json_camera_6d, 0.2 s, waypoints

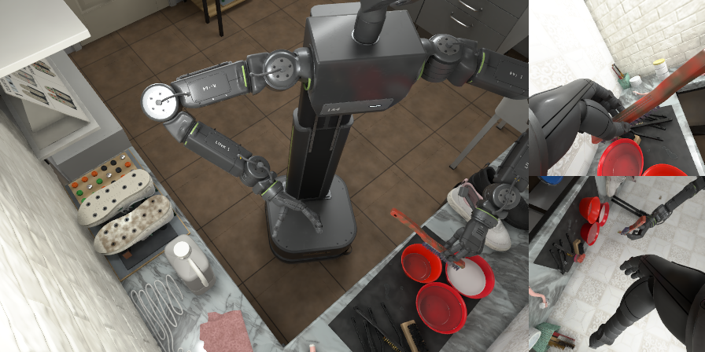R 87 154 998, 10 99 -7, 99 -10 5, 81, tips 13 -19 99, 18 97 99, 4 98 100, -10 98 98, -23 94 81. L 502 208 1027, -43 61 67, 36 -56 74, 14, tips 14 -26 105, 20 -51 105, 5 -53 105, -9 -36 47, -18 -35 43. Base. Camera 1271, 0 -49 -87
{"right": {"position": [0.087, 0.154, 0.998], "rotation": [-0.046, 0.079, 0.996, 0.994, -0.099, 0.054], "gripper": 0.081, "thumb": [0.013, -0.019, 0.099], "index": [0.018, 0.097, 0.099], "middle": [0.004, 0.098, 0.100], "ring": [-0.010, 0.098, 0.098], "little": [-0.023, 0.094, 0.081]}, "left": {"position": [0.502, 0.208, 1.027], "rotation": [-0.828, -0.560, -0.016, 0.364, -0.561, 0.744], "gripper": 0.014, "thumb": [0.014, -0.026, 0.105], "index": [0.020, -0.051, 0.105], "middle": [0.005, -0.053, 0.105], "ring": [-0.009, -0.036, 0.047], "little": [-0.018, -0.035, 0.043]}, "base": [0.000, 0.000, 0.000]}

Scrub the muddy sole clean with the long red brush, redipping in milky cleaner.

{"right": {"position": [0.088, 0.153, 0.998], "rotation": [-0.046, 0.079, 0.996, 0.994, -0.099, 0.054], "gripper": 0.081, "thumb": [0.013, -0.019, 0.099], "index": [0.018, 0.097, 0.099], "middle": [0.004, 0.098, 0.100], "ring": [-0.010, 0.098, 0.098], "little": [-0.024, 0.095, 0.081]}, "left": {"position": [0.473, 0.195, 1.010], "rotation": [-0.733, -0.664, 0.146, 0.539, -0.438, 0.719], "gripper": 0.000, "thumb": [0.016, -0.050, 0.096], "index": [0.018, -0.040, 0.101], "middle": [0.004, -0.042, 0.101], "ring": [-0.008, -0.035, 0.048], "little": [-0.018, -0.034, 0.044]}, "base": [0.000, 0.000, 0.000]}
